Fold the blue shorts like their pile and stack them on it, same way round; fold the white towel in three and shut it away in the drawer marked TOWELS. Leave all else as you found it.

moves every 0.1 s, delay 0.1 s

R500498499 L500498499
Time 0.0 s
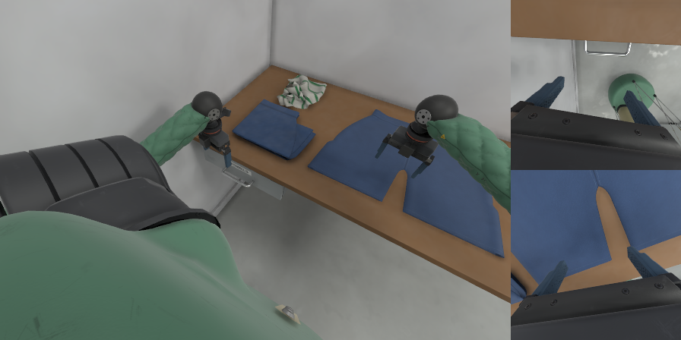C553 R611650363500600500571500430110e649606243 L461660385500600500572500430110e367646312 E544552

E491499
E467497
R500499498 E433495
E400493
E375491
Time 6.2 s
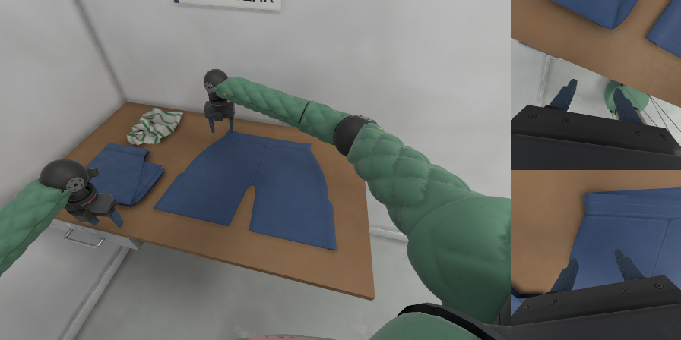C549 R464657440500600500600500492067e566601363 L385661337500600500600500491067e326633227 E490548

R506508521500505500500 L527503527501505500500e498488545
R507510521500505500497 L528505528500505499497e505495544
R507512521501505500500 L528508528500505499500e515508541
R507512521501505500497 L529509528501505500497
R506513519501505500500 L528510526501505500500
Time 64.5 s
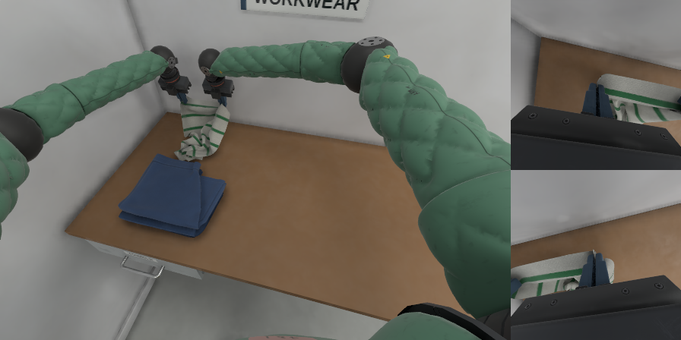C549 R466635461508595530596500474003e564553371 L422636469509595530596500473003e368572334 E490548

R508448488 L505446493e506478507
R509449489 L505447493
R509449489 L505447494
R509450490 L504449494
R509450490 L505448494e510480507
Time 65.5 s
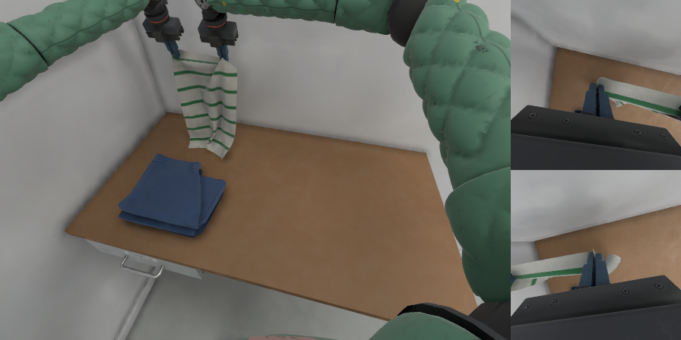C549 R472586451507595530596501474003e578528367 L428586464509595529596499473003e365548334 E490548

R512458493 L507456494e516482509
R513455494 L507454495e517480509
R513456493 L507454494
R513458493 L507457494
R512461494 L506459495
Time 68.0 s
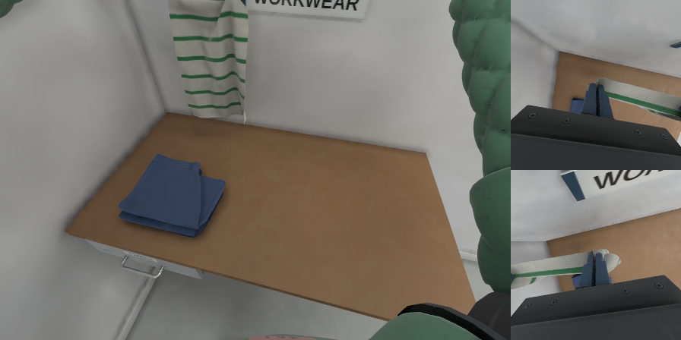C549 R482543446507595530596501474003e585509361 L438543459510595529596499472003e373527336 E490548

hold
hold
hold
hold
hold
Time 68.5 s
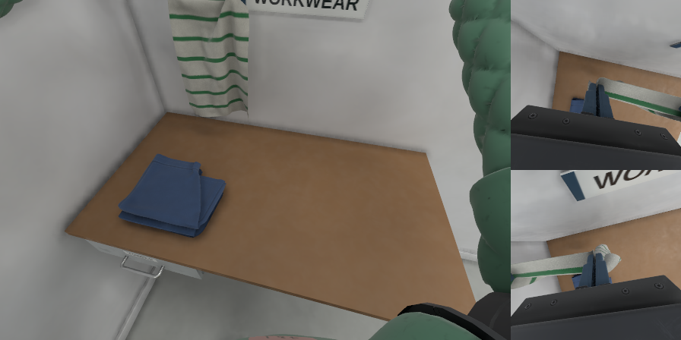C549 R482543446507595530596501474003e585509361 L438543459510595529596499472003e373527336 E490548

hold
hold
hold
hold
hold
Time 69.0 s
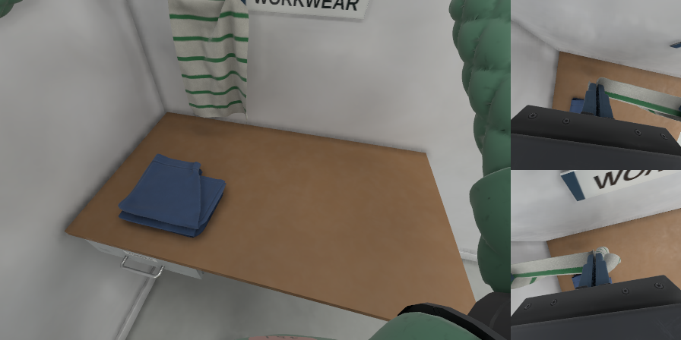C549 R482543446507595530596501474003e585509361 L438543459510595529596499472003e373527336 E490548

hold
hold
hold
hold
hold
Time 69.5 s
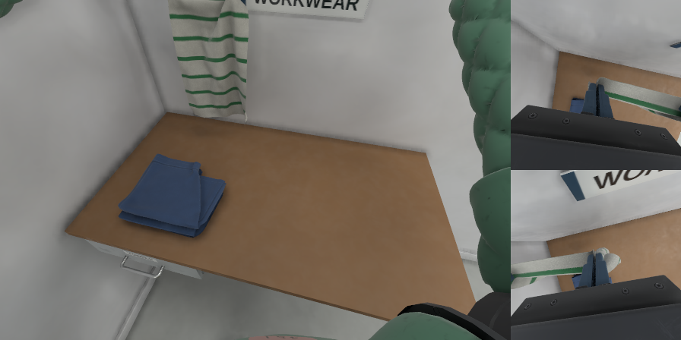C549 R482543446507595530596501474003e585509361 L438543459510595529596499472003e373527336 E490548

hold
hold
hold
hold
hold
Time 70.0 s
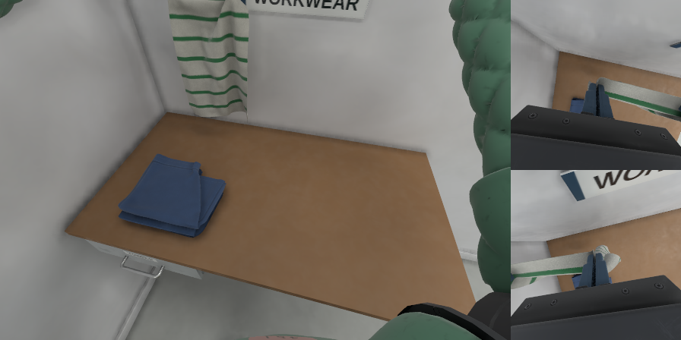C549 R482543446507595530596501474003e585509361 L438543459510595529596499472003e373527336 E490548

hold
hold
hold
hold
hold
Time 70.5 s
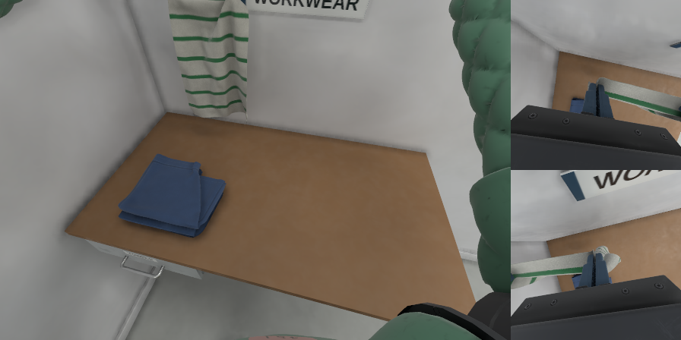C549 R482543446507595530596501474003e585509361 L438543459510595529596499472003e373527336 E490548

hold
hold
hold
hold
hold
hold
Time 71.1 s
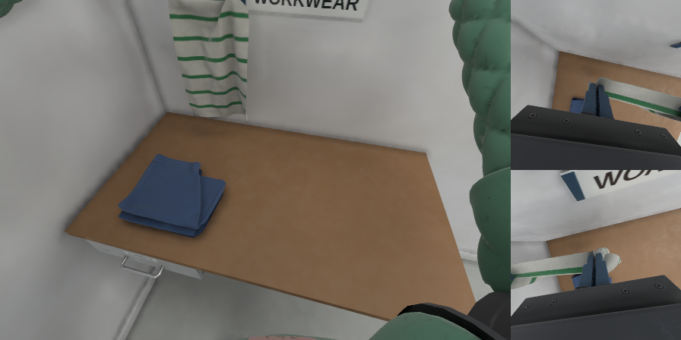C549 R482543446507595530596501474003e585509361 L438543459510595529596499472003e373527336 E490548

hold
hold
hold
hold
hold
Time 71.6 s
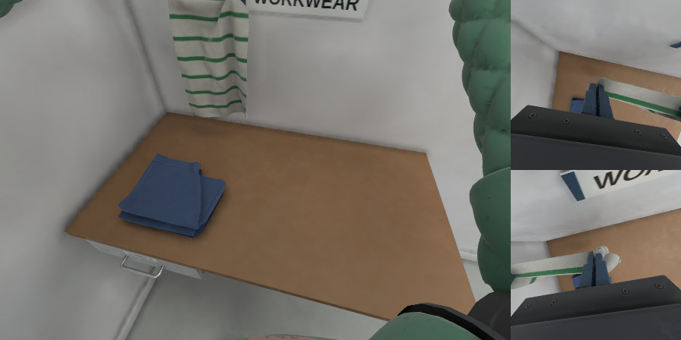C549 R482543446507595530596501474003e585509361 L438543459510595529596499472003e373527336 E490548

hold
hold
hold
B498497501
B493488504
B487476508
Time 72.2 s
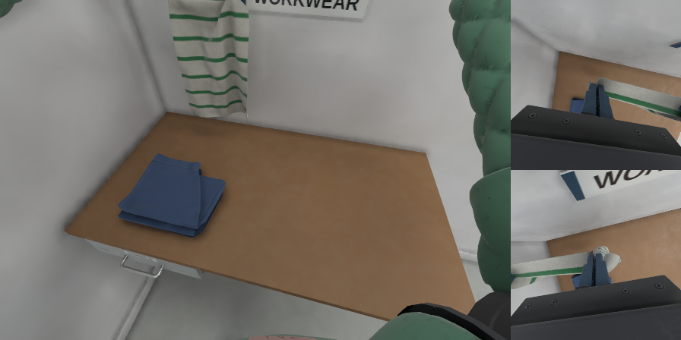C549 R482543446507595530596501474003e585509361 L438543459510595529596499472003e373527336 E490548

B481465511
B475455514
B472449515
B471447515
B470447515
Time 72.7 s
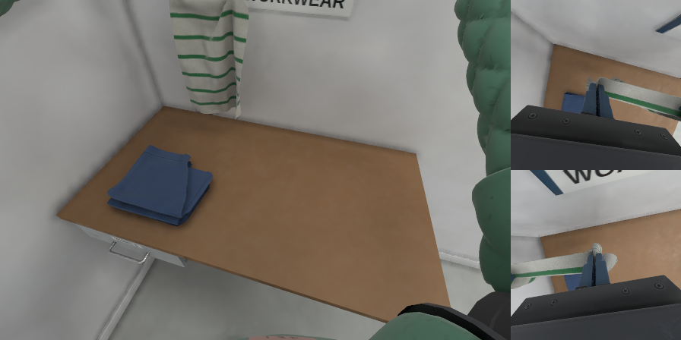C549 R484542445507595530596501474003e586509361 L439542458509595529596499472003e372527336 E490548

B472451515
B477459513
B481466510
B488478506
B495491502
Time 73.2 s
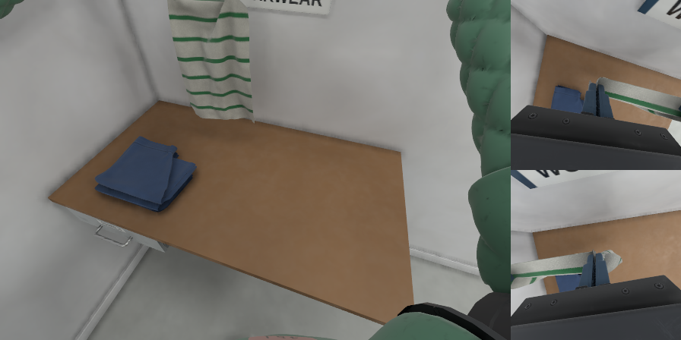C549 R482543447507595530596501474003e582510362 L437543459509595529596499472003e371528337 E490548

hold
hold
hold
hold
hold
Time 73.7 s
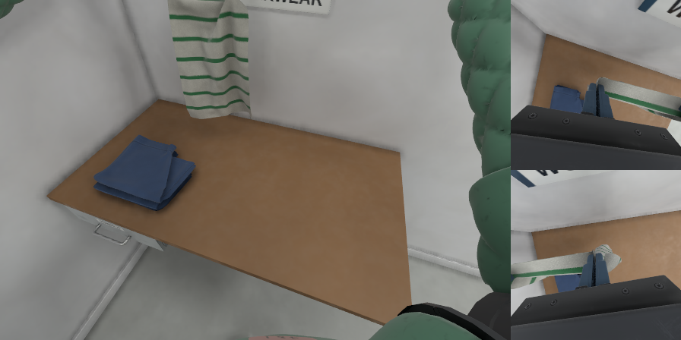C549 R482543446507595530596501474003e585509361 L438543459510595529596499472003e373528336 E490548

hold
hold
hold
hold
hold
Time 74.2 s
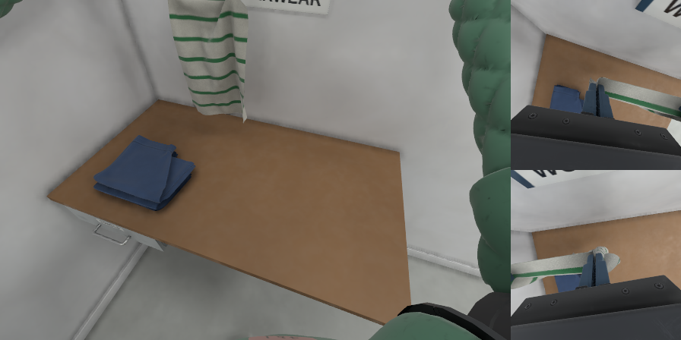C549 R482543446507595530596501474003e585509361 L438543459510595529596499472003e372527336 E490548

R500498498500500500500 L500498497500500500500
hold
hold
L499498499
hold
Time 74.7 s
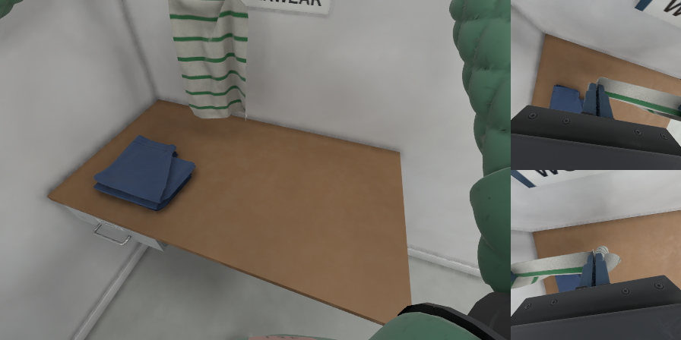C549 R482542446507595530596501474003e585509361 L438543458510595529596498472003e372528336 E490548

R501500499
hold
hold
hold
hold
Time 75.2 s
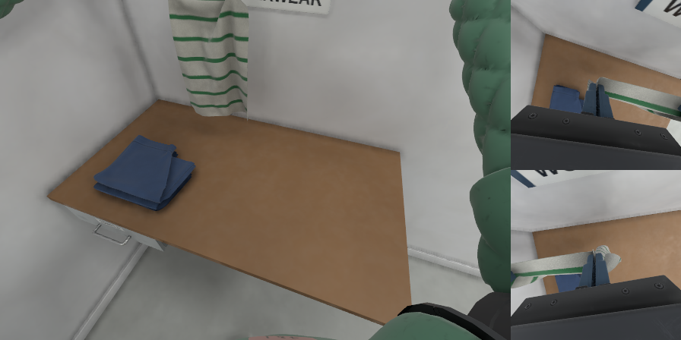C549 R482542446507595530596501474003e585509361 L438543458510595529596498472003e373528336 E490548

hold
hold
hold
hold
hold
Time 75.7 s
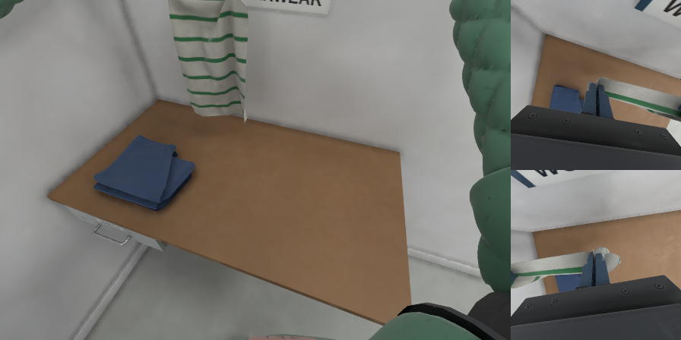C549 R482542446507595530596501474003e585509361 L438543458510595529596498472003e373528336 E490548

hold
hold
hold
hold
hold
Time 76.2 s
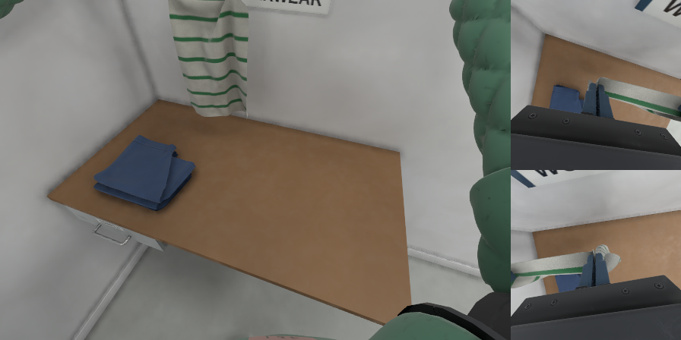C549 R482542446507595530596501474003e585509361 L438543458510595529596498472003e373528336 E490548

hold
hold
hold
hold
hold
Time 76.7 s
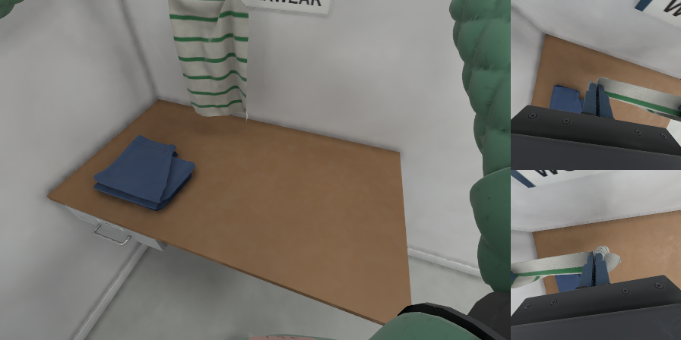C549 R482542446507595530596501474003e585509361 L438543458510595529596498472003e373528336 E490548

hold
hold
hold
hold
hold
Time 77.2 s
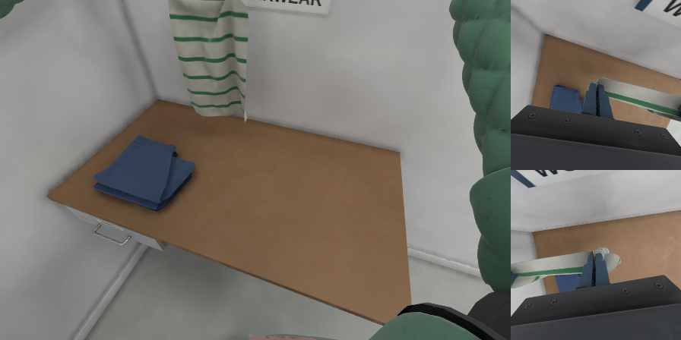C549 R482542446507595530596501474003e585509361 L438543458510595529596498472003e373528336 E490548

hold
hold
hold
hold
hold
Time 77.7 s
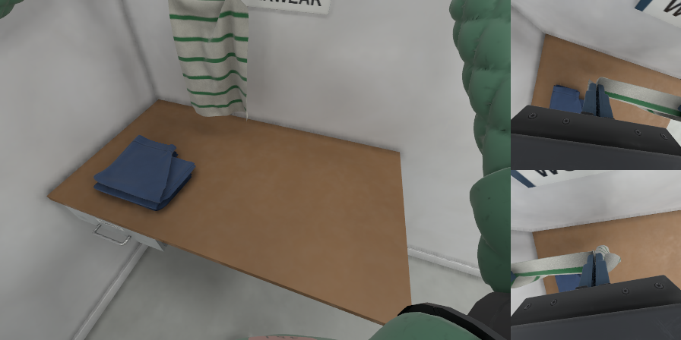C549 R482542446507595530596501474003e585509361 L438543458510595529596498472003e373528336 E490548

hold
hold
hold
hold
hold
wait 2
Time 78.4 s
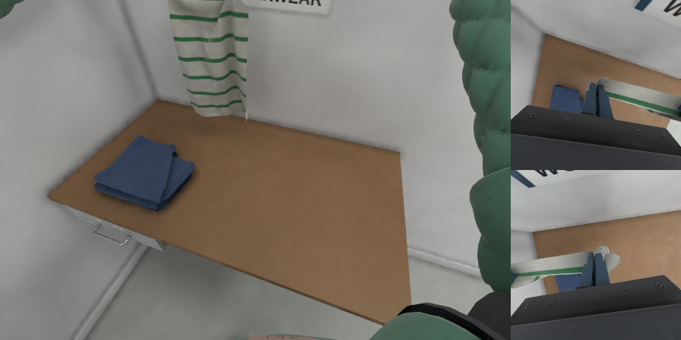C549 R482542446507595530596501474003e585509361 L438543458510595529596498472003e373528336 E490548

hold
hold
hold
R502499495 L500498495
R504500489500501499500 L501499490500500501500
R506500481500502499500 L504499482500501501500
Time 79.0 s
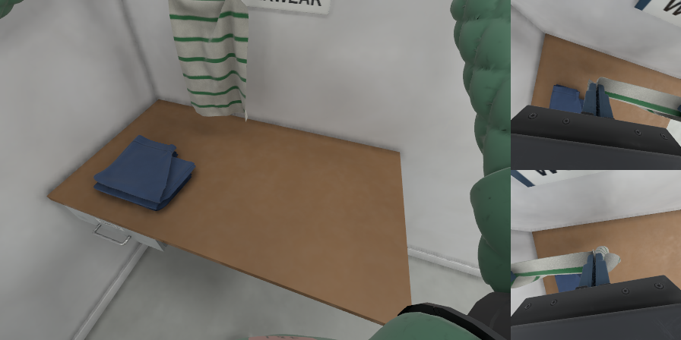C549 R483542445507595530596501474003e585509361 L438543457510595529596498472003e372528336 E490548

R507500474500503500500 L506499476501502501500
R508500466500503500500 L508499469501502500500
R509501461499503499500 L510500465500503500500e489507495
R510502458499503499500 L511500461499503500500e487505492
R511502455499504499500 L512501459499503501500
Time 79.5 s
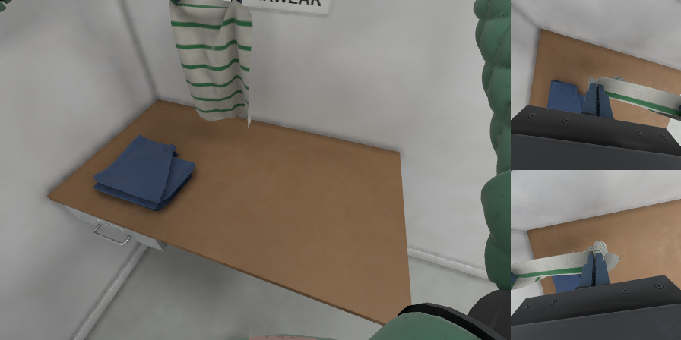C549 R487543427509595530595501468003e596508358 L443544441511595529595499467003e362530330 E490548

R510502453 L512501457500503501500
R510502452499503499500e513501496 L512501456500502500500
R508503454e512500496 L510501457
R507503455500502500500e511501496 L509501458499501500500
R506502457e509502497 L508501458
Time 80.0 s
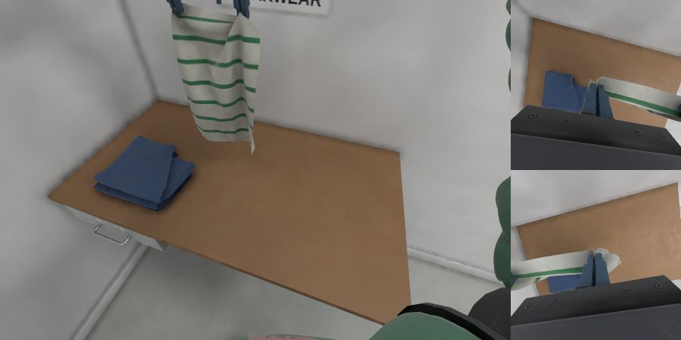C549 R491545403511595530593500464003e606507353 L449545420511595529593500464003e352532324 E490548

R506502457e508502497 L506501458
R505501455e507501497 L506501456
R504502453e506502498 L505502453
R504502453e505501498 L505501452
R505503452e504500498 L504502450
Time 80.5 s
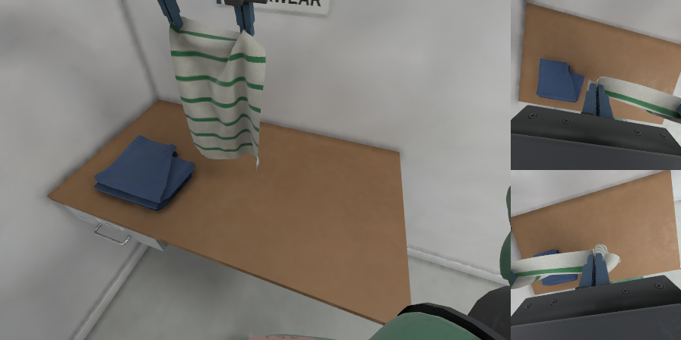C549 R493547380511595530593501464003e612505350 L451547397511595529593500464003e343533318 E490548

R504503450e503499498 L504502449
R503502452e501499499 L503502451
R503503452e499499500 L503503451
R502503455e498498501 L502503453
R501504457e495497501 L501503455
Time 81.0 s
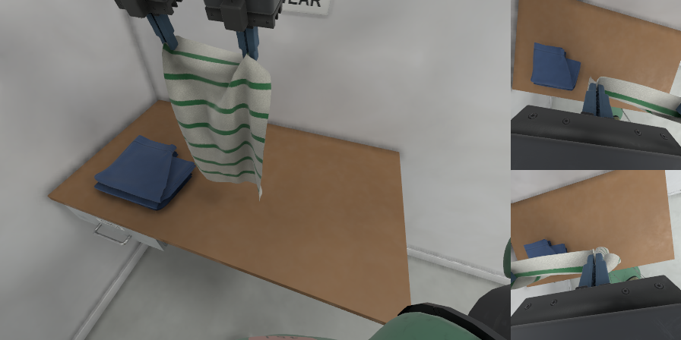C549 R494549358511595530593501464003e614503349 L453549375511595529593500464003e337533312 E490548

R500504461e494498502 L499504459
R499504464e492498503 L498504463
R498504468499500500500e491498504 L497504468
R497506472e490500505 L497505472
R496507474e488500505 L496506474
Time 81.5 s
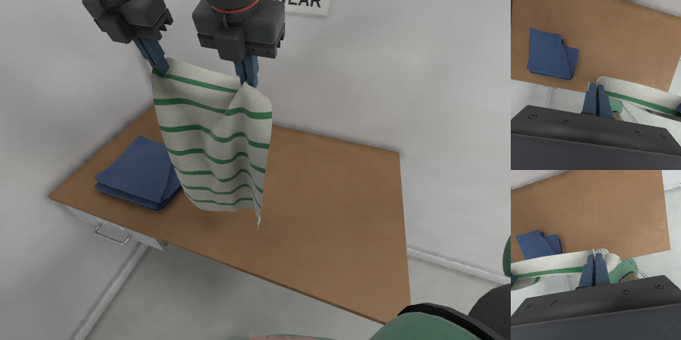C549 R493552340511595529593500464003e610499349 L451552356512595529593500464003e331534305 E490548

R496507475 L496507475
R496507475 L496507475
R496508477 L496508476
R496510478 L496509478
R497510482 L497510482
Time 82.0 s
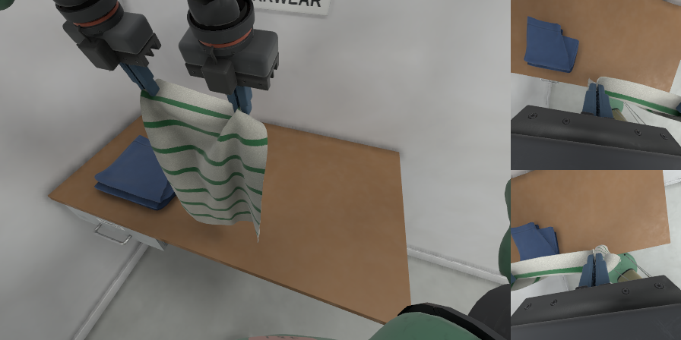C549 R490557327511595529593500463003e602497352 L448557343511595529593500464003e325536298 E490548

R498510485 L498510484e494506492
R499510489 L499510489e496505494
R501511492 L500510493
R502511497 L502511497
R502511501e500509503 L503510501
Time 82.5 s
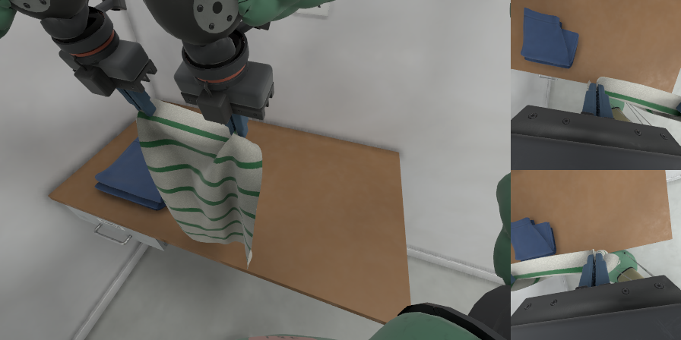C549 R489563322511595529593500464003e598497354 L447563338512595529593499464003e323538295 E490548

R503511504 L503511504
R504511506 L504512506
R505512508 L505512508
R506513510 L506512510
R507513514 L507513514
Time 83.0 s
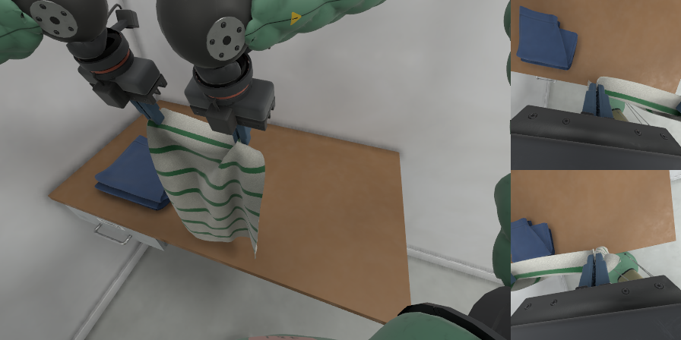C549 R490570325511595529593500464003e599502355 L448570341511595528593500464003e323542297 E490548

R509513518 L509514519
R511514524 L511514524
R513515530e524521497 L513514529
R514516532 L514516532
R514517532 L514517533e514512519
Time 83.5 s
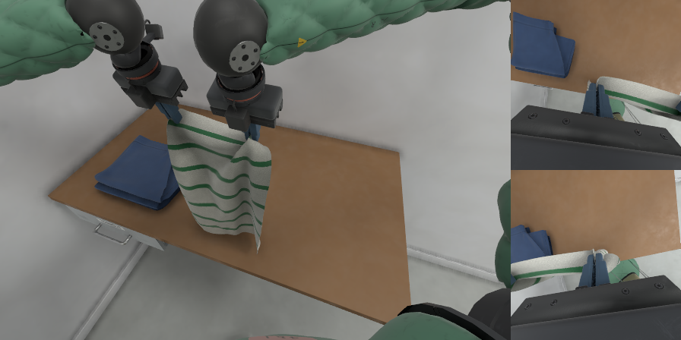C549 R496579340511595529593500464003e611513354 L454579356511595528593500464003e330548306 E490548

R513519531 L513519531e514512518
R512521531 L512521531e514512518
R512523531 L512523531
R513526531 L512525531
R512526532 L513526532
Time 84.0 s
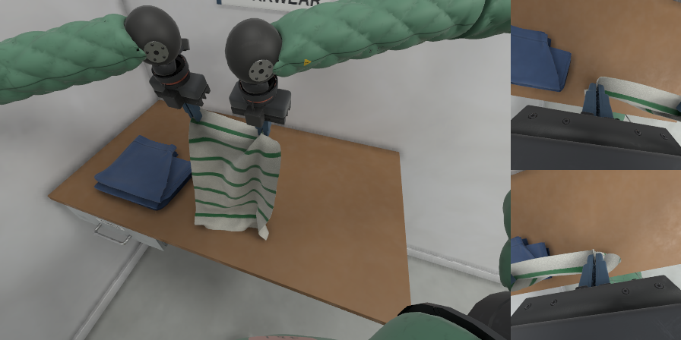C549 R502590355511595529593500464003e619521352 L460590372511595528593500464003e336552313 E490548

R512528532e511521498 L513529532
R513530533e509521498 L513530532
R513531532e509521498 L512531532
R512531532e506522499 L512531532
R512532533e506521499 L512533533
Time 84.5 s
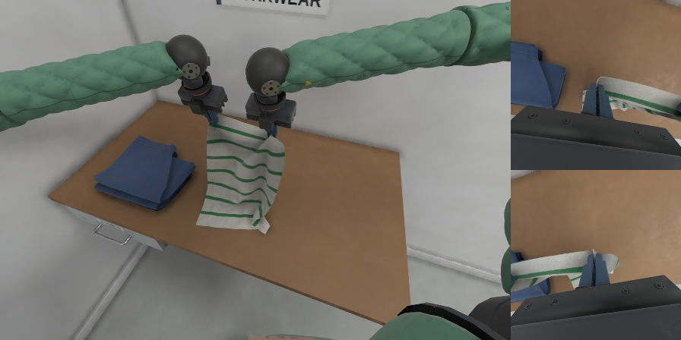C549 R509607373511595528593500463003e626532350 L467607389511595528593500464003e345561321 E490548

R512531533e504519500 L512531533
R512532532 L511532532501500500500
R510531531 L511531531
R510531530 L511531530
R510529530 L510529530
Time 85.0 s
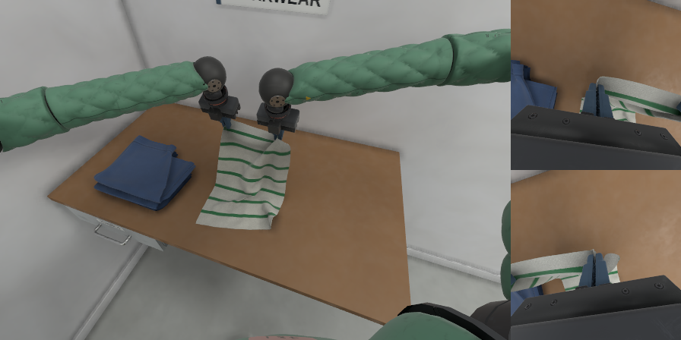C549 R517627392511595528593500464003e630543348 L475627408511595528593500464003e359572330 E490548

R510528529 L510528529e526515514
R510528529 L511529529e529515515
R510528530 L511528530e528516513
R510528530 L511528530
R510528531 L511528530
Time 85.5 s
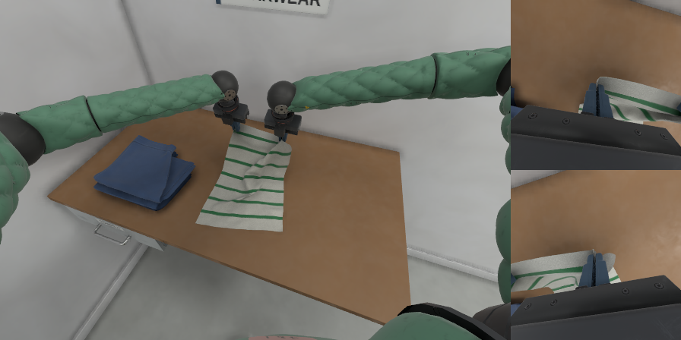C549 R523643409511595528593500464003e629551349 L481643425511595528593500464003e372579336 E490548

R510528531e487514508 L510529530
R509528530 L510528530
R509526528 L510526528
R509526527 L510526527e538515511
R508524525 L508523524e536513510
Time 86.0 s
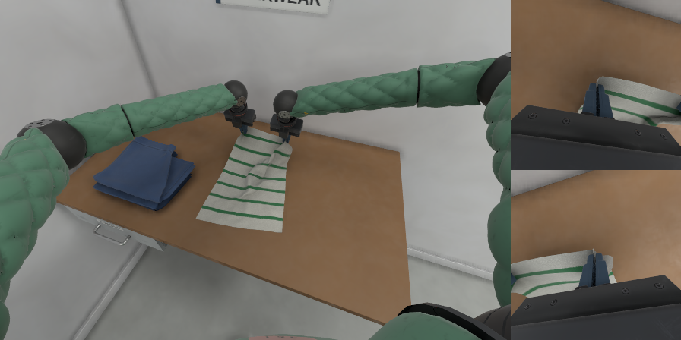C549 R529657423511595528593500464003e626556350 L486657439511595528593500464003e384586339 E490548

R506522522 L507522522e535514508
R505519517 L506520517e532514506
R504517515 L505518514
R503515511 L503515511
R502513508 L503513508
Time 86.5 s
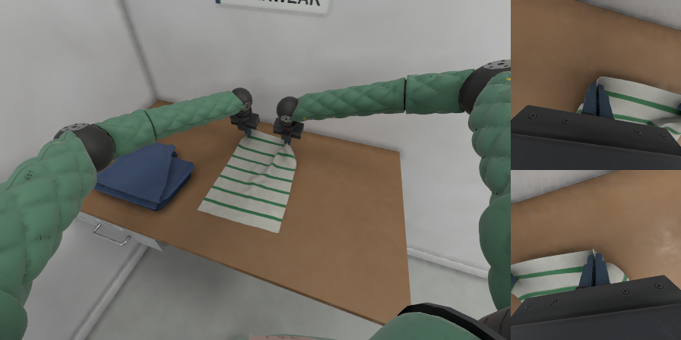C549 R533670434511595529593500464003e621563352 L491670450511595528593500464003e399592342 E490548

R502509506 L502510506
R501507504 L502507503
R500503501 L501502501
hold
hold
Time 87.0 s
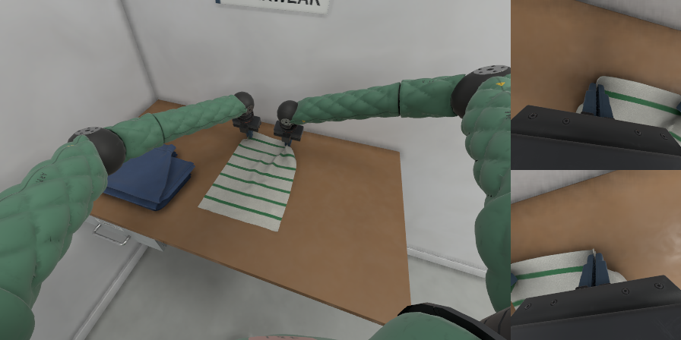C549 R533674436511595529593500464003e620565353 L492674452511595529593500464003e402594343 E490548

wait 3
R499498499 L498498499
R498498499
L498498498
hold
hold
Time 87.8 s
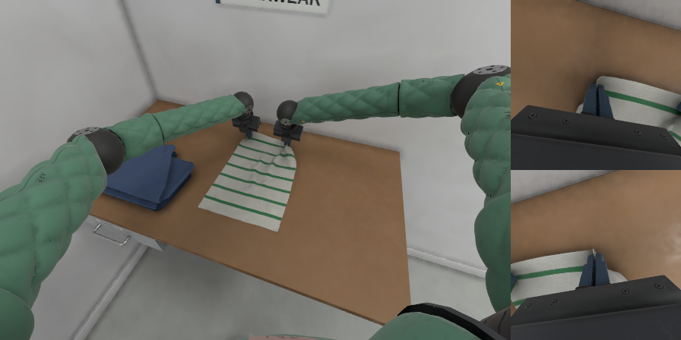C549 R533674436511595529593500464003e620565353 L491674452511595529593500464003e402594343 E490548

hold
R503500497 L503499498
R507501495 L507501497
R510502494 L509502496
R509502494500500500510 L508502496500500500510
R507502495500500499509
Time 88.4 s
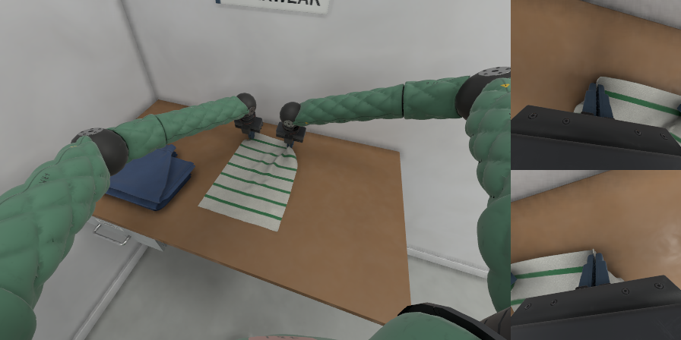C549 R536675435511595529593500464003e622565352 L494675451511595529593500464003e404595343 E490548

R505500497500500499525 L498500499500500500526
R506499497 L492499501
R511498495500500500514 L488498503
R515498493 L485498504
R518498492 L483498505e505501500
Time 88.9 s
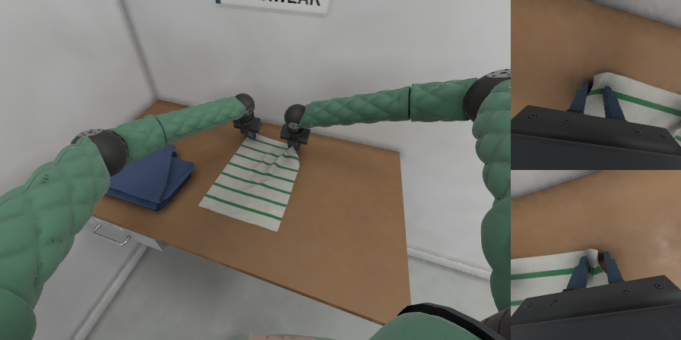C549 R541676433511595529593500464030e625566350 L491676452511595528593500464029e404595342 E490548

R519498491 L481498505e504500501
R518498492 L481497505500500500504
R515498493 L484498504
R511497494500500500505 L487497503500500500506
R506493496500501501500 L492493501500501500500
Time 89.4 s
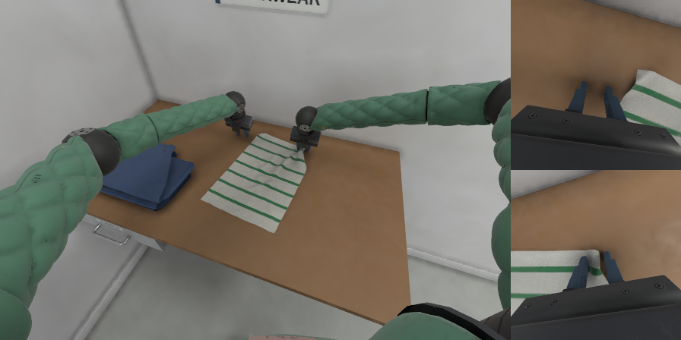C549 R550676429511595529593500464030e634564344 L482676456511595528593500464035e399594342 E490548

R504488498500503501508e499497501 L495488500500503501503
R502481498499505501500e498494502 L496481499500505502500
R500477497499506502503e498494502 L497477498500506502500
R499478498499507503500 L497479498499507503500
R500483498499508503500 L498484498499508503500
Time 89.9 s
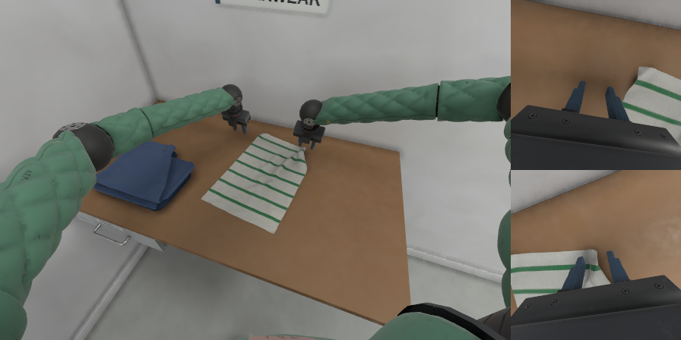C549 R552667429510596527590503456041e637560342 L480668456510596527589503455038e397589343 E490548

R500492498499509502500 L500491498499508502500
R500497499499509502500 L500496498499509502503
R499499499499510502500 L501498498499510502500
R498498499499512502500 L501499497499512502500
R497498498498513502500 L501499497499513502500
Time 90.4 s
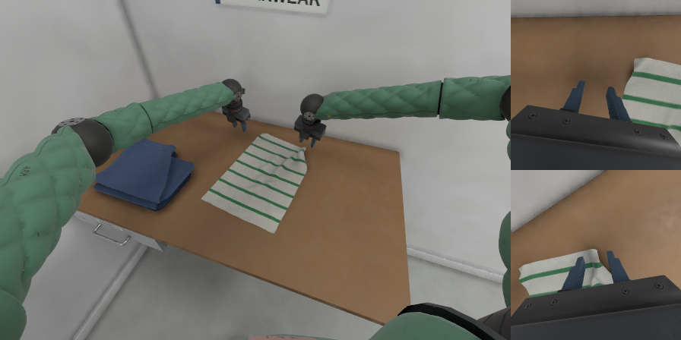C549 R552666428511597523580506440041e637561342 L481666455511597523580505440041e397588343 E490548

R497498499498513502500 L501498497498514503500
R497498499499514503500 L501498497498514503500
R497498500499515503500 L502499497499515503500e520501506
R497499499498516503500 L503499497499516503500
R495499499498517503503 L503498497498516503503
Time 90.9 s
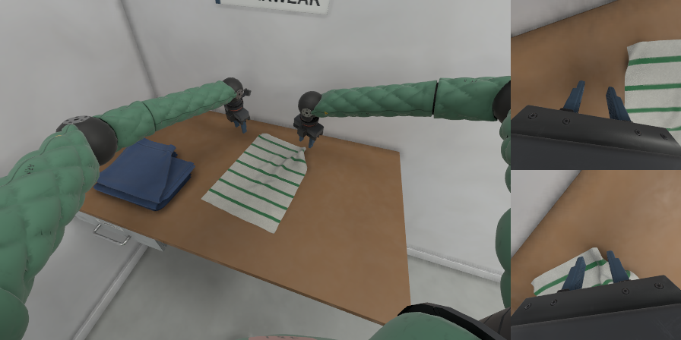C549 R551666429511598518563507422041e635562343 L482666455511598518562507422041e400587344 E490548

R495499499499517503500 L503498497498516503500
R495499500499517503500 L503498497499517503500
R496499500498517503500 L502498497499518503500
R496498499498517503500e488505508 L502499496498518503500e524500506
R495498499498517503500 L503498496498517503500
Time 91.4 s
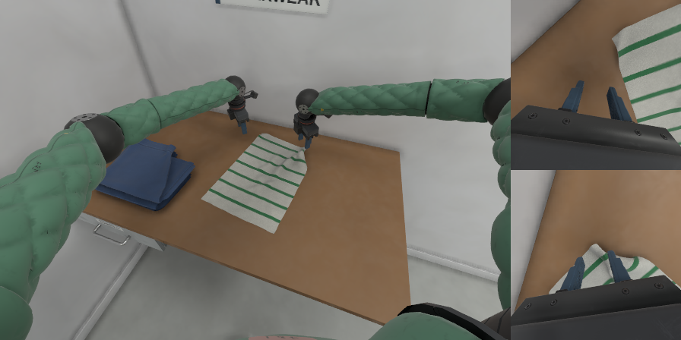C549 R548666429510599511535507406044e633565344 L483666454510599511534507406044e404586345 E490548

R495498500499517503500 L503498497498516503500
R495499500499517503500 L503499497498517503500
R495498500498516503500 L503499497499516503500
R495499500498516503500 L503498496499516503500
R495499500499515503500 L502498497499515503500
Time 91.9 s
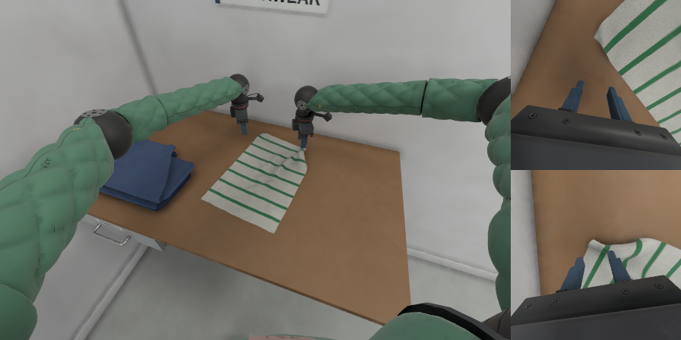C549 R546666430507600505501505400044e631566346 L486666453507600505501505400044e410585347 E490548

R495498499499514503500 L502498497499514503500
R495498499499513503500 L502499497499513503500
R496498500499513502500 L502499497499513503500
R497499500499512502500 L502498497499512502500e526500505
R496498500499510502500 L501498497499510502500
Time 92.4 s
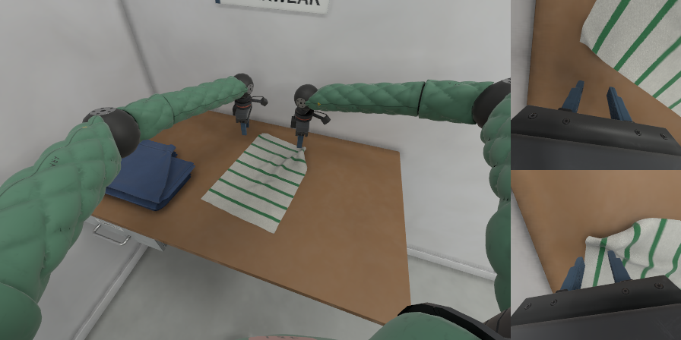C549 R544666430502600502476502403044e630568346 L487667452503600502476502403044e414583348 E490548

R497499500499509502503 L500498498499508502503
R497498499499507501500 L500498498499507501500
R498498499499506501500 L501498498500506501500
R498498499500504501500 L501498498500504501500
R498499499500502500500 L500498498500503501500
